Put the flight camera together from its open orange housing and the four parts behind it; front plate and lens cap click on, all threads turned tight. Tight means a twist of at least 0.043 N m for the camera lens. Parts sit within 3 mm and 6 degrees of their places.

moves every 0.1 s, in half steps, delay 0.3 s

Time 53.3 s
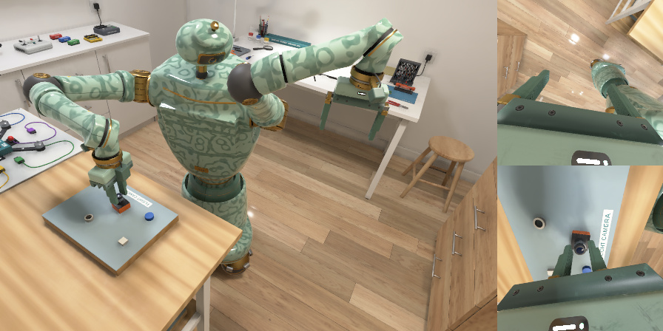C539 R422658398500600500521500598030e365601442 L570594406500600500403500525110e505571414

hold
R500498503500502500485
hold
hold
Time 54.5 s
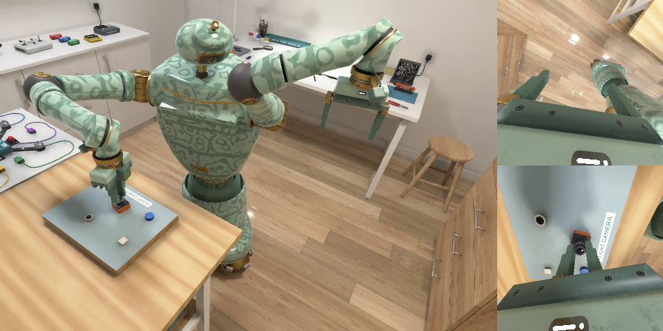C539 R422658398500600499533501594021e365601442 L570594406500600500403500525110e505571414

R500514503502620499500
R501514502502620499500
R501514502502622499500
R501514502503622497500
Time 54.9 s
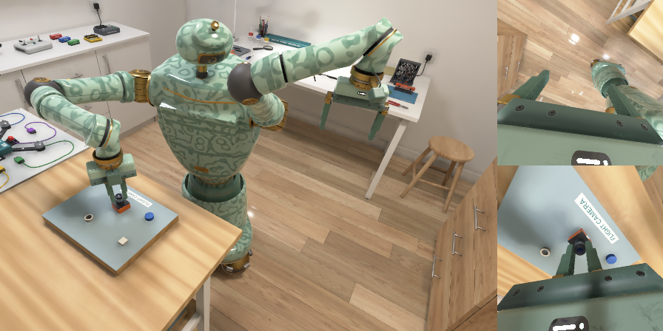C539 R422658398500600499593500536021e365604442 L570594406500600500403499525110e505571414

R501514502503622497500e499538496
R501514502502622499500e500540494
R501514502502620499500
R500514500502620499500
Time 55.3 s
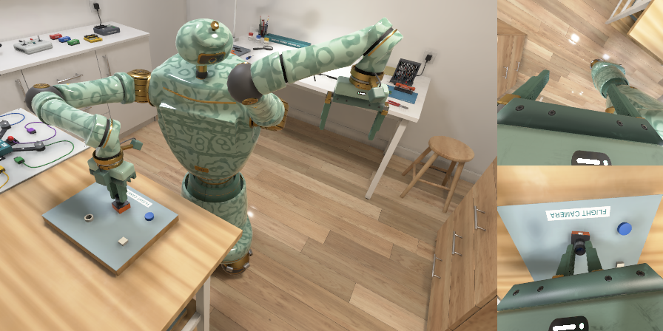C539 R422658398500600500588500453021e365609441 L570594406500600500403500525110e505571414

R500514500502622499500
R500514500502618499500
R500514500502600499500
R498514501502580499500
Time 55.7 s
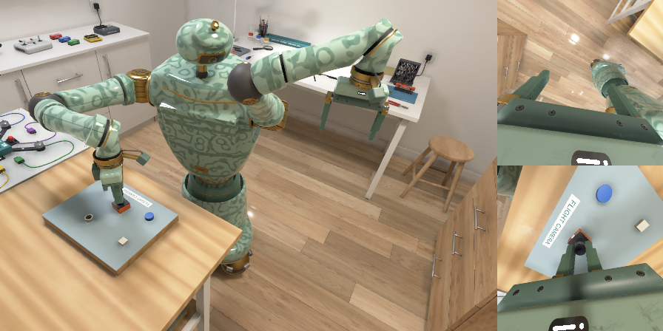C539 R422658397500600499522499402021e365615440 L570594406500600500403499525110e505571414

R498514501502564499500
R500514500502554499500
R500514500502546499500
R498512501500536500500
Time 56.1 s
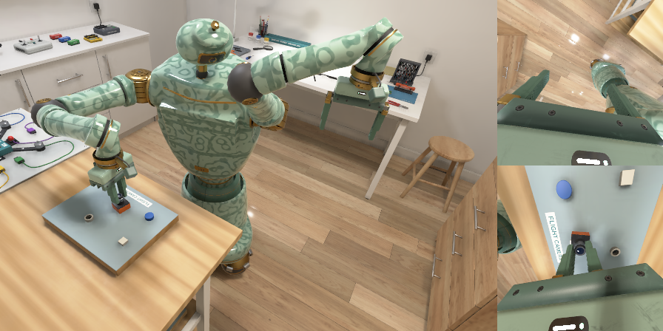C539 R422658397500600499456499410021e365619439 L570594406500600500403499525110e505571414

R498512501501522502500
hold
hold
R500504503
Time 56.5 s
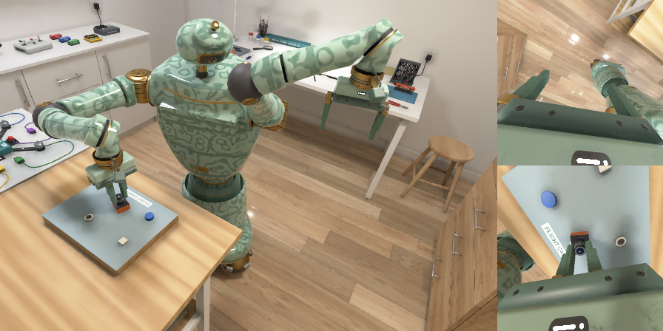C539 R422658397500600499432499426021e366621439 L570594406500600500403499525110e505571414

R500498503502500499517
R500496503
R500496500500500500500
hold
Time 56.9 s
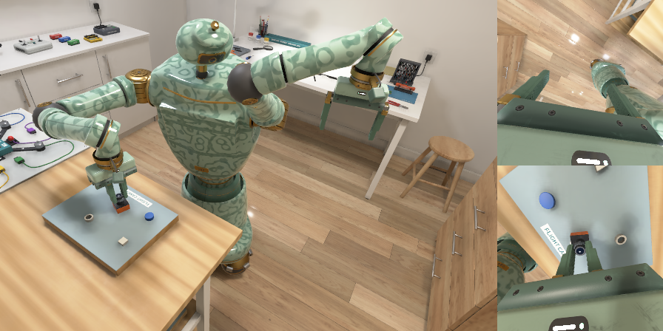C539 R422658397500600500431500428021e366621439 L570594406500600500403500525110e505571414

hold
hold
R500500503
hold
